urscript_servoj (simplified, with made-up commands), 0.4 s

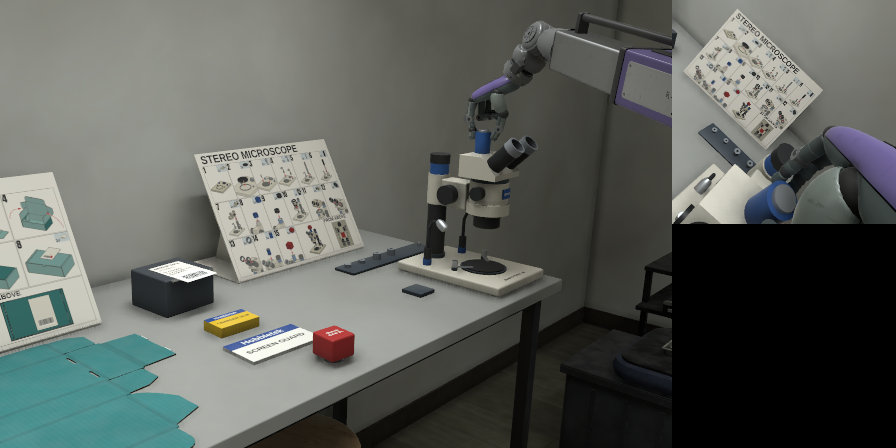R joints 43 99 201 23 -71 -40, 656 -447 327, -1 1 -100, 100 -7 -1, 30, tips 15 24 122, 24 70 123, 7 69 123, -9 31 78, -18 32 70. Torso joints 700. Base. Camera 62 1126 530, 51 -83 -24, -85 -53 3
servoj([0.7436, 1.7321, 0.201, 0.4077, -1.2377, -0.7047])
rq_move(173)
set_thumb([0.015, 0.024, 0.122])
set_index([0.024, 0.070, 0.123])
set_middle([0.007, 0.069, 0.123])
set_ring([-0.009, 0.031, 0.078])
set_little([-0.018, 0.032, 0.070])
set_torso([0.700])
set_base([0.000, 0.000, 0.0000])

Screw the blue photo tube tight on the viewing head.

servoj([0.5917, 1.7381, 0.176, -0.2765, -1.1632, 0.4717])
rq_move(217)
set_thumb([0.016, 0.031, 0.121])
set_index([0.023, 0.068, 0.122])
set_middle([0.006, 0.068, 0.123])
set_ring([-0.009, 0.030, 0.073])
set_little([-0.017, 0.031, 0.065])
